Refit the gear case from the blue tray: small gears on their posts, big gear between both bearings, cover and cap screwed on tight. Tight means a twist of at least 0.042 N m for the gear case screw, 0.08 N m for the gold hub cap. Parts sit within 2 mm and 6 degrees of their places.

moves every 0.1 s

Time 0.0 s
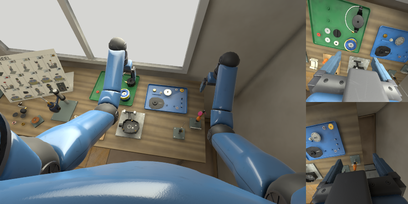C561 R581671362500600500599500488094e566635287 L460671384500600500599500488094e454631307

hold
B502502505
B506508517
B512516532
B517524547
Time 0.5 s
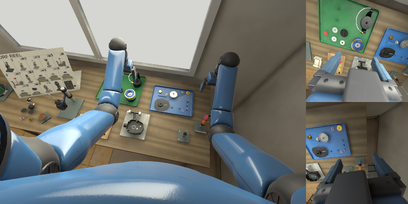C561 R580671363499600500599501488094e566635286 L459670385499600501599501488094e454631308

B521530558
B523534565
B523534566
B522533564
B519529558
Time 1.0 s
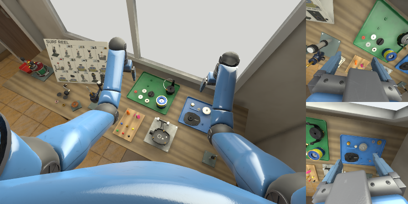C561 R581671362500600500599500488094e570635283 L460671384500600500599500488094e458631305

B516524549
R502499497 B511517536
B507509520
L503498498
hold
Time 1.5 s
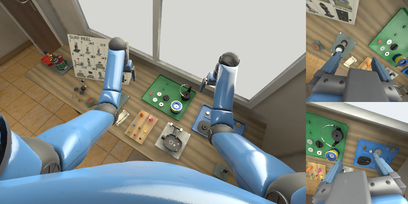C561 R581671362501600500599499488094e567635287 L461671384501600500599499488094e455631306

hold
hold
hold
hold
hold
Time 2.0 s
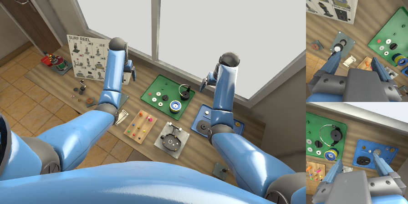C561 R581671362500600500599500488094e567635287 L460671384500600500599500488094e454631306

hold
hold
hold
R503503498500509500500
R504507496500518500500
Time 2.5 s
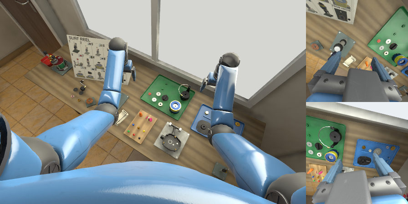C561 R581672362500600500598500479094e566635287 L460671384500600500599500488094e453631307

R508513493500524500500
R512518489500528500500
R514523481500531500500
R514524472500533500500
R505514464501535500500
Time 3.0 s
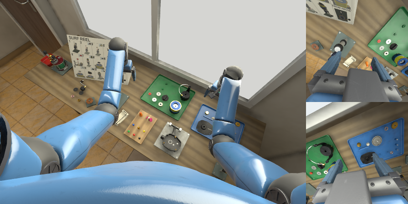C561 R588683351500600500570500429094e567640278 L460671384500600500599500488094e453631307

R494502459500536500500
R487496459500535500500
R485496462500534500500
R487502470499532500500
R492508480499529500500
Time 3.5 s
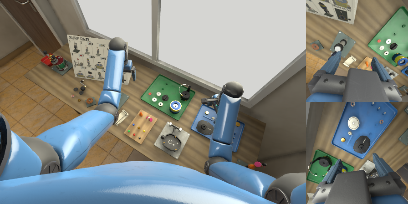C561 R583682333500600501519500402094e562648259 L460671384500600500599500488094e454631307

R496510490500525500500
R499508496500521500500
R500505499500512500500
hold
hold
hold
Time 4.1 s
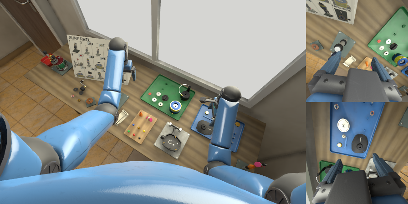C561 R581686330500600500488501401094e561649255 L460671384500600500599500488094e454631307

hold
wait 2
R504500500500494500460
R509502500499487500460
R517504500499483500460
R525506501500480500500
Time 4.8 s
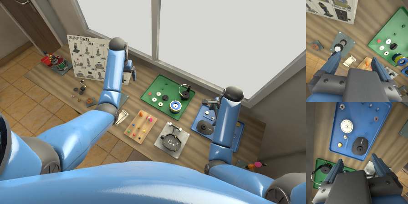C561 R586687330500600500505500400080e562648257 L460671384500600500599500488094e454631307

R534509501500477500460
R542511501500476500470
R545512501500475500500
R545512501500474500500
R544512501500474499500
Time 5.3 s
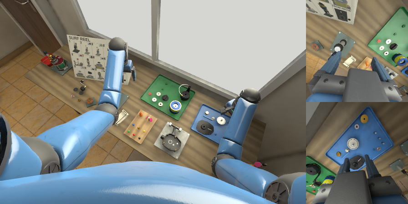C561 R608693331499600500549500413040e570646262 L460671384500600500599500488094e454631307

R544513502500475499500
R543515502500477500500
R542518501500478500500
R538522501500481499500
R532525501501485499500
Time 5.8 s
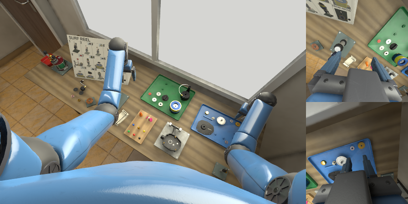C561 R631703332500600499581500442036e582641270 L460671384500600500599500488094e454631307

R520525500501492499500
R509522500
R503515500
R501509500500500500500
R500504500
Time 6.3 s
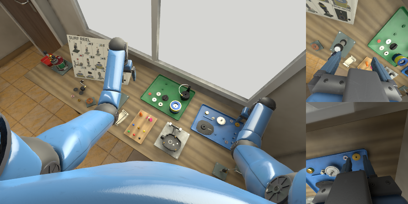C561 R637713332500600500585500448036e586638273 L460671384500600500599500488094e454631307

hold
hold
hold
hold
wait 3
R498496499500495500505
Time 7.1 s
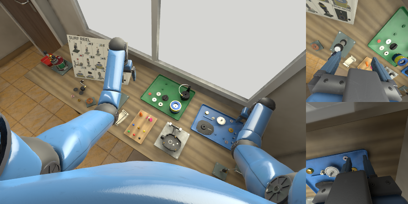C561 R637714332500600500585500448036e586638273 L460671384500600500599500488094e454631307

R495493497500489500500
R489493492500485500500
R483494487500483500500
R480496485500482500500
R480499486500481500500
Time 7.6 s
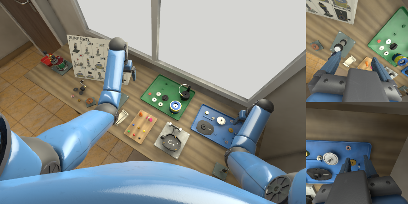C561 R630710327500600500596500474041e580643266 L460671384500600500599500488094e454631307

R481503487500481500500
R483506488500483500500
R489507492500485500500
R496507497500488500500
R499504499500493500500
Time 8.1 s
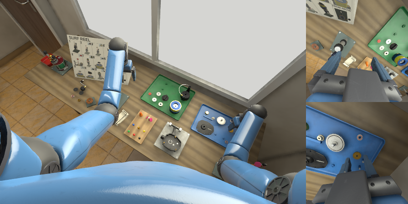C561 R623713322500600500600500504041e574646260 L460671384500600500599500488094e454631307

hold
hold
hold
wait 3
R500505500
R501511500
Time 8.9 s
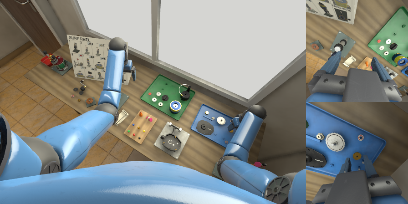C561 R623715322500600500600500506041e574646260 L460671384500600500599500488094e454631307

R500513500
R500512500
R500509500
R500506500
R500504500
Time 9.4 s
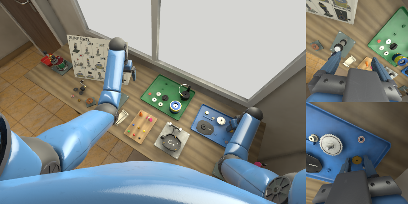C561 R623720322500600500600500506041e574646261 L460671384500600500599500488094e454631307

R500502500
hold
hold
R500500500499500500460
hold
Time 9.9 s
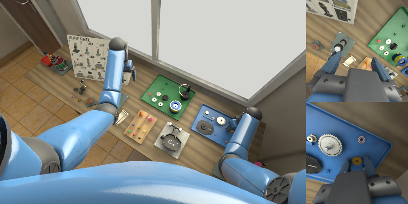C561 R623721322500600500600500506041e575645261 L460671384500600500599500488094e454631307

hold
hold
hold
hold
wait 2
R500495499
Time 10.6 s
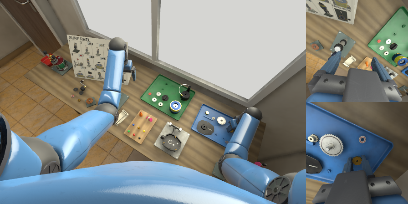C561 R623721322500600499600500506028e575645261 L460671384500600500599500488094e454631307

R500489499
R499482500500502500500
R496476499500504501500
R488468497500504501500
R477465494500505500500
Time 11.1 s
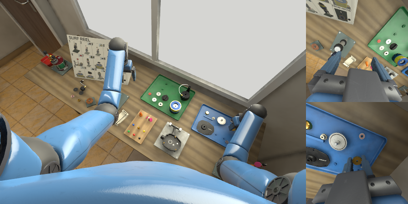C561 R621710322500600500600500502028e572647259 L460671384500600500599500488094e454631307

R463469491500506500500
R453476489500506500500
R447485487500506500500
R445491486500507501500
R444495487500507501500
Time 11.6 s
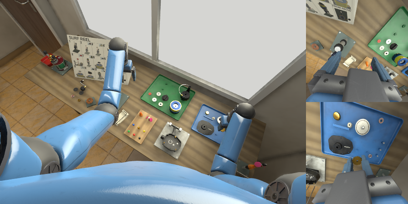C561 R599698316501600500600499491028e560650245 L460671384500600500599500488094e454631307

R443497487500507501500
R444498486500508501500
R444498486500508501500
R443498486500508501500
R443498486500507501500
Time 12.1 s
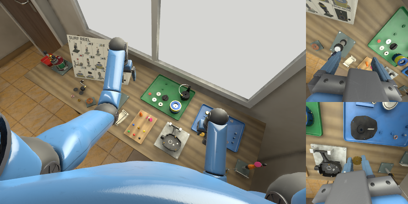C561 R568696309501600500597499477028e555650229 L460671384500600500599500488094e454631307

R443499486500507501500
R444501487499507501500
R450503488499507501500
R457505489500507501500
R467508492500506501500
